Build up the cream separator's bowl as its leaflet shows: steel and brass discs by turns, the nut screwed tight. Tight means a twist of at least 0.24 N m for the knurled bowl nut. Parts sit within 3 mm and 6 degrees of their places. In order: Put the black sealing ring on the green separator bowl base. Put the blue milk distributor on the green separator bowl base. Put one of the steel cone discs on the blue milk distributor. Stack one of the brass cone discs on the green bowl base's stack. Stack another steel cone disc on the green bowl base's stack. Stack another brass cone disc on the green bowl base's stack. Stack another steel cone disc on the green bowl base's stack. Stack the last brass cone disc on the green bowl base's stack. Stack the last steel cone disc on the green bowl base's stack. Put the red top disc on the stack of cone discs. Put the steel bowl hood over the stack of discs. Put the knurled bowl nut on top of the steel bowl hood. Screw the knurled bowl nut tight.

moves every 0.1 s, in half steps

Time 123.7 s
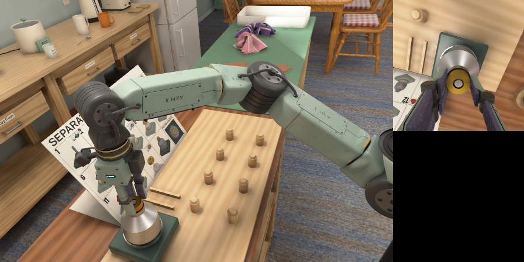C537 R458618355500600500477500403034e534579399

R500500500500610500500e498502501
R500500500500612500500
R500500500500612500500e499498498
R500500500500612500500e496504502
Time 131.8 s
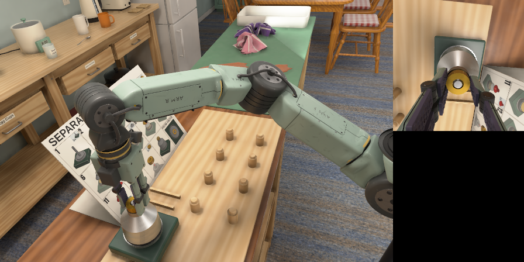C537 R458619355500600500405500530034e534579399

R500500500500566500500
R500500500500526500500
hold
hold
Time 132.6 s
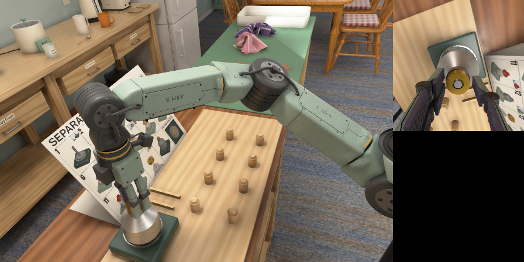C537 R458619355500600500424500565044e535578398

R500498500500492500500
R500500500500454500500
R500500500500412500500
R500502500500392500500
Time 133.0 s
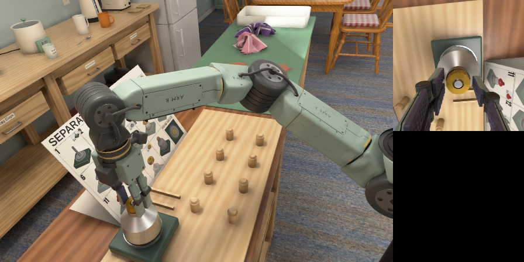C537 R458619355500600500412500547044e534579399

R500500500500388500500
R500500500500390500500
R500500500500386500500
R500500500500386500500
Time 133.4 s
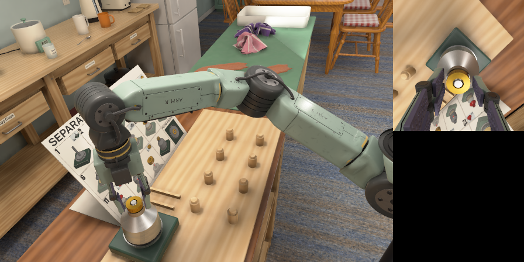C537 R458619355500600500409499458044e532583400

R502500499502388499500
R499500498500388500500
R499502498500386500500
R500500500500386500500
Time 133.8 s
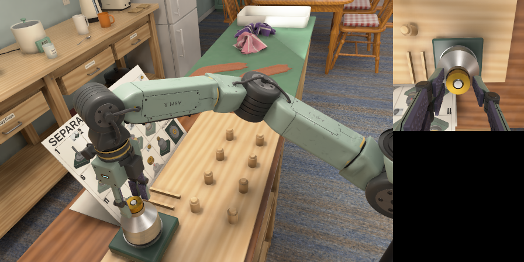C537 R458619355500600500469500405044e531586400

R502500499500390500500
R500500500500388500500e492520501
R500502500500390500500
R500500500500388500500
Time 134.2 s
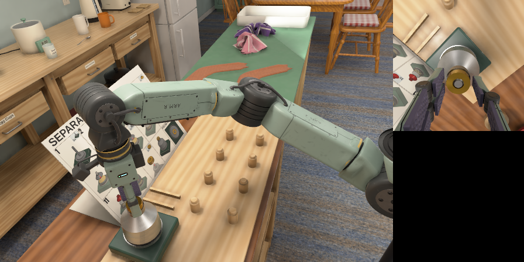C537 R458619355500600500547500412044e529590400

R502500499500386500500e503496501
R500498500500388500500
R501500502500386500500
R500502500500386500500
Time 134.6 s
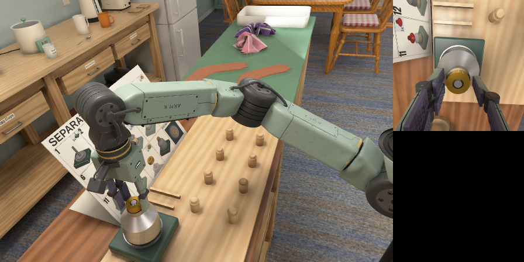C537 R458619355500600500597500476044e529590400

R500500500500390500500e502494499
R500500500500388500500e506486500
R501498502500390500500
R500500500500388500500
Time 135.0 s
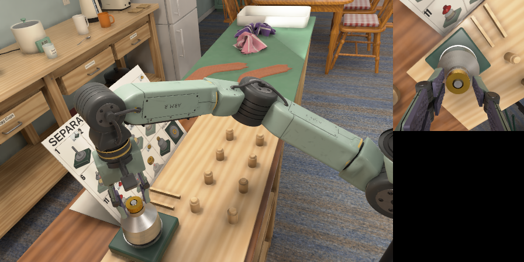C537 R458619355500600500584500555044e530590400

R498502501500388500500
R500500500500386500500e502494499
R500500500500396500500
R500498500500432500500
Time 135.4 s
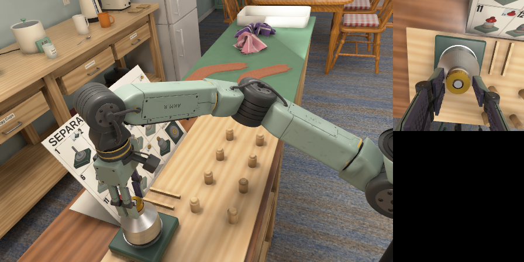C537 R458619355500600500519500598044e529590400

hold
R500500500500496500500
R500500500
hold
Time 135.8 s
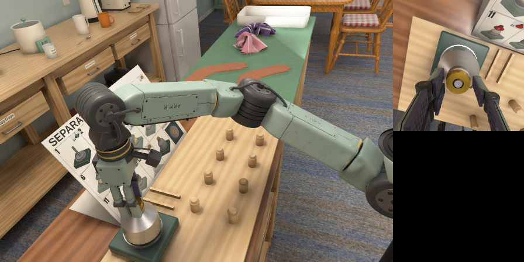C537 R458619355500600500508500600044e529590400

R498500501500500500476
R500500500
hold
hold
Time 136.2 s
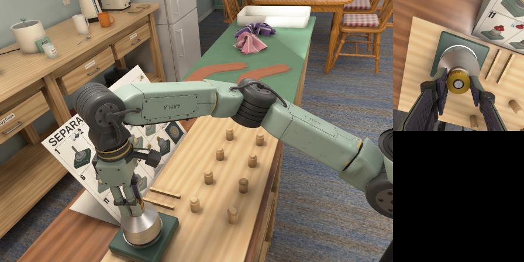C537 R458619355500600500508500600034e529590400

hold
hold
R500500500500508500500
R500500500500542500500
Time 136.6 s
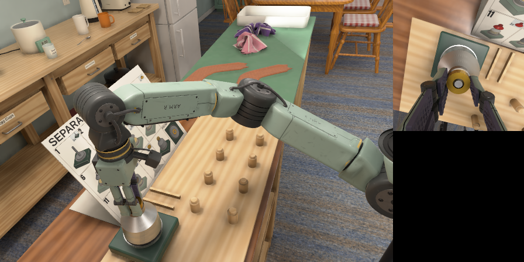C537 R458619355500600500513500599034e529590400

R500500500500578500500
R500500500500598500500
R500500500500602500500
R500500500502604499500e510478498
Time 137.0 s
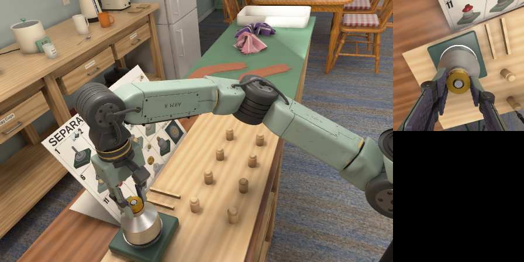C537 R458619355500600500574500567034e530588400

R500500500502602499500
R501500502502600499500
R501500502502600499500
R501500502500600500500
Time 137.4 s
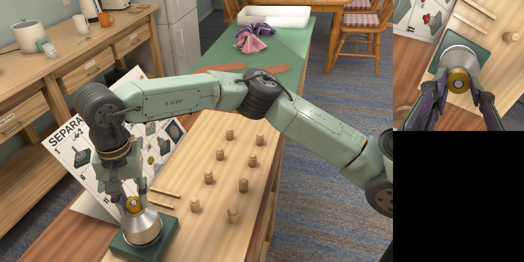C537 R458619355500600500600500499034e532584400

R500500500500604500500
R500500500502602499500
R500500500502602499500
R500500500500600500500
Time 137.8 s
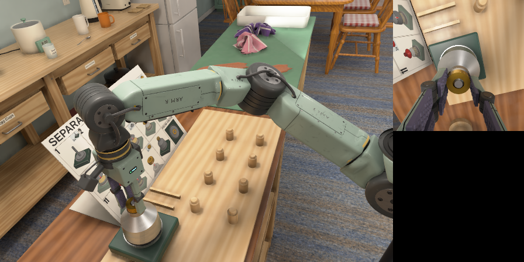C537 R458619355500600500573500431034e533581399

R500500500500600500500e504494498
R500500500500600500500e500502500
R500500500500600500500
R502500499500602500500e500500500
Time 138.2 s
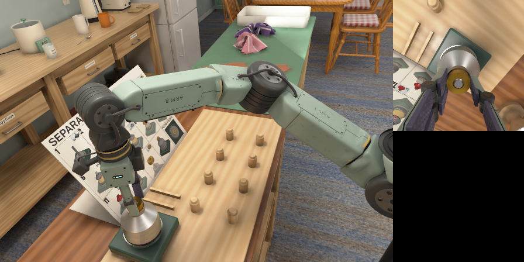C537 R458619355500600500508500400034e534579399

R500500500500602500500e498504501
R500500500500596500500
R500500500500582500500
R500500500500564500500e500498500
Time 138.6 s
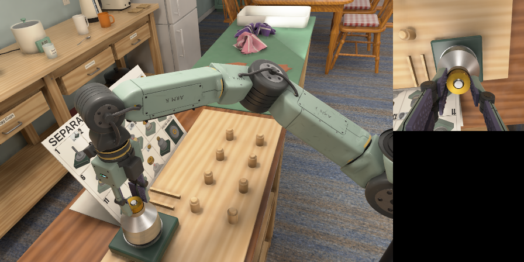C537 R458619355500600500447500415035e534579399

R500500500500548500500e493514503
R500500500500530500500
hold
hold
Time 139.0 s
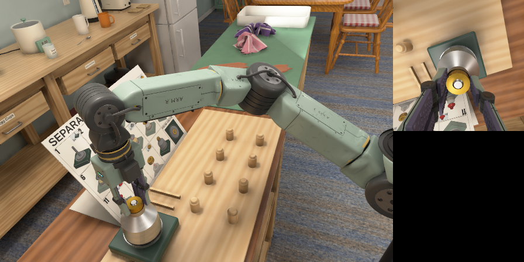C537 R458619355500600500433500426034e534580399

hold
R501500502500534500500
R501500502500566500500
R500500500500582500500
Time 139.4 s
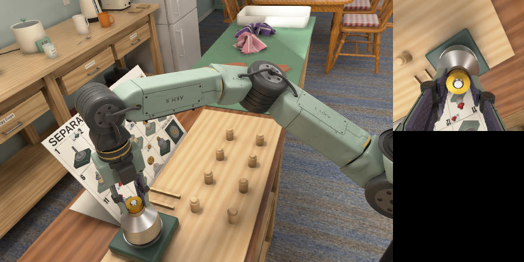C537 R458619355500600500414500449034e534579399

R500500500500582500500e496506502
R501500497500576500500
R500500500500572500500
R501500502500542500500
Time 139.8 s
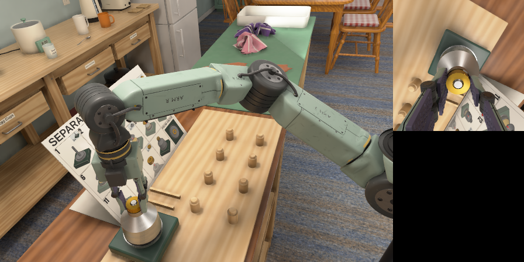C537 R458619355499600500400499499034e534579399

R500500500500518500500
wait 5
R501500497
hold
hold
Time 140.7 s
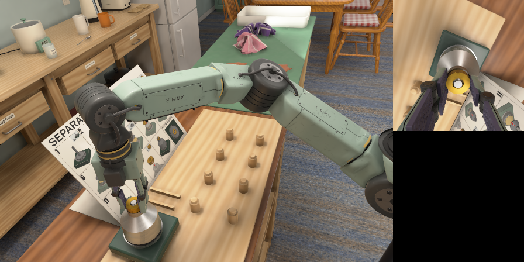C537 R458619355500600500400500502034e534578399

R501500497499510498500
R501500497499520498500
R501500497500516500500
hold
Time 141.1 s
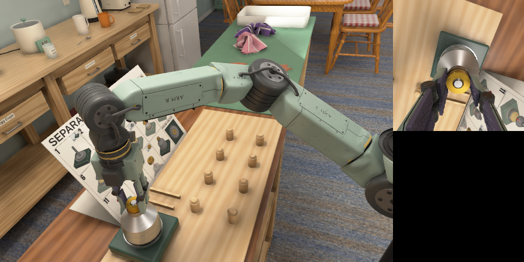C537 R458619355500600501401500511034e535578398

hold
R500500496498512501500
R500500496498520501500
R500500496498516501500
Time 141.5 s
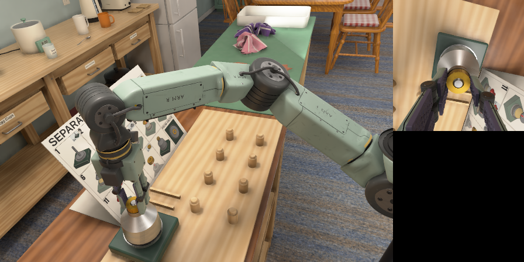C537 R458619355500600500402500519034e535578398

hold
hold
R498500496499512498500
R498500496499520498500
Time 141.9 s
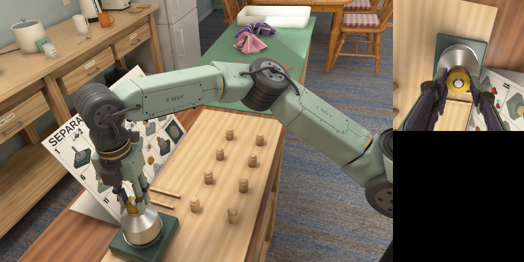C537 R458619355500600500403500522034e535577398

R498498496498516501500
hold
hold
R498500496500510500500
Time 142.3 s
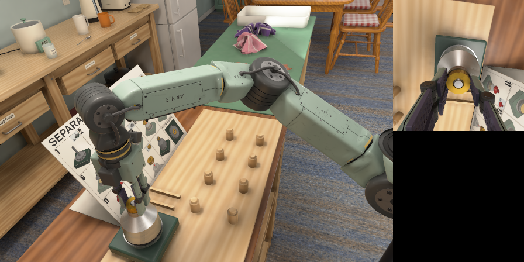C537 R458619355500600500404500529034e535577398

R498500496500514500500
hold
hold
R500498500500502500536
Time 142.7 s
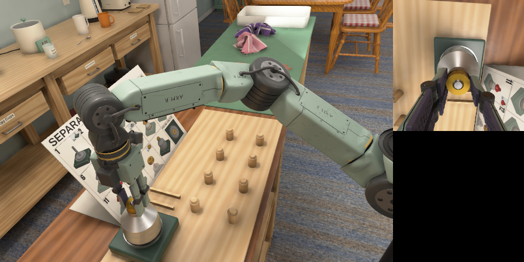C537 R458619355500600500406500534034e535577397

hold
hold
hold
hold
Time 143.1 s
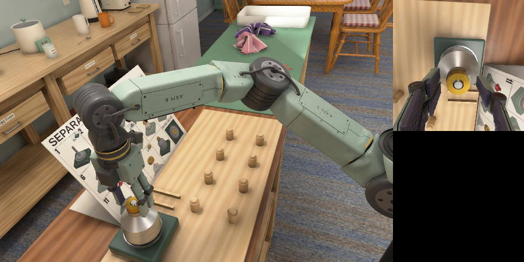C537 R458619355500600500406500535057e535577397

hold
hold
hold
R500498500
R500478500
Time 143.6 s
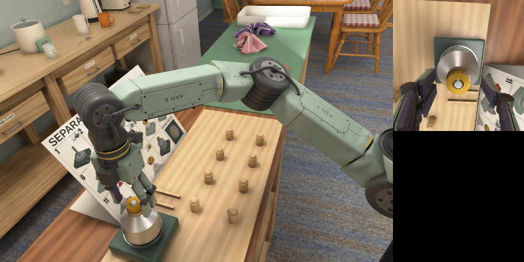C537 R458618355500600500406500535070e535577397

R504454500499500503500e502492495
R522434500499500513500e517492521
R541426500499500524500e536496550
R568442502500500530500e562494576
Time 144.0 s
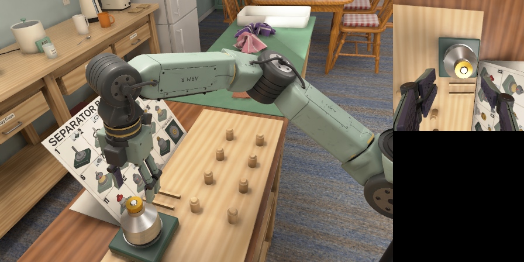C537 R464605355488599500407489534070e539575402

R585468501500500530500e569508588
R576486501499500524500e557512569
R555494501499500513500e539508542
R528498499500500504500
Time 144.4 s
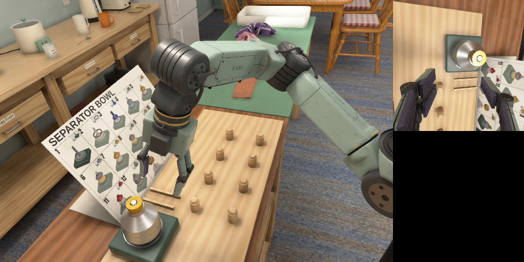C537 R478601355472596500410474535070e552576416

hold
hold
R500502500
hold
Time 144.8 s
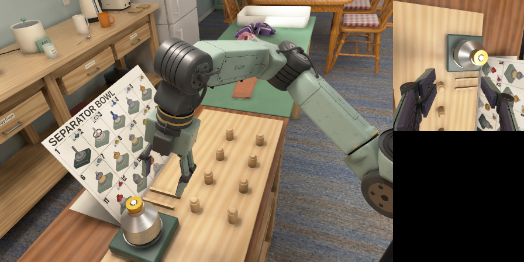C537 R478601355472596500410474535070e552576417

hold
hold
hold
hold
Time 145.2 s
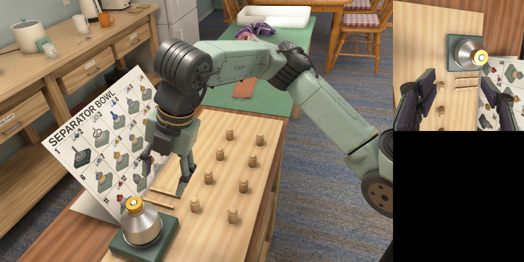C537 R478601355473596500410474535070e552576417

hold
hold
hold
hold
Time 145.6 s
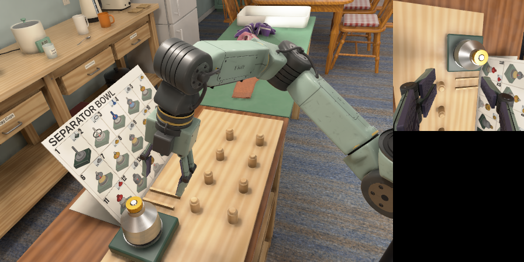C537 R478601355473596500410474535070e552576417

done
